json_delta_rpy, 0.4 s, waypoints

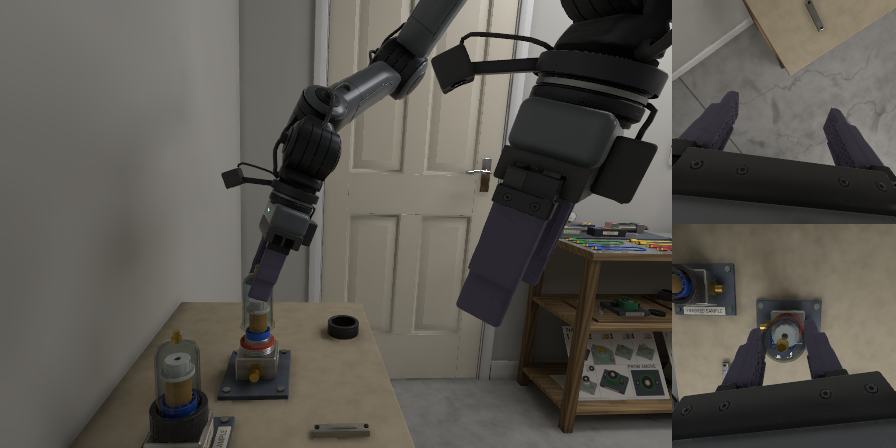R 413 -174 144, 35 7 -94, 19 -98 0, 43. L 202 116 253, 19 -17 -97, -67 -74 0, 94. Base. Camera 353 384 344, -9 -98 -19, -100 8 4

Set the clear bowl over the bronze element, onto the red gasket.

{"right": {"position": {"x": -0.4, "y": 0.2, "z": -20.6}, "rotation": {"roll": 0.0, "pitch": -0.1, "yaw": 0.0}, "grip": 0.40}, "left": {"position": {"x": 0.1, "y": 0.3, "z": -0.2}, "rotation": {"roll": 0.0, "pitch": -0.1, "yaw": -0.1}}, "base": {"forward": -0.1, "left": -0.1, "turn_left": 0.0}}
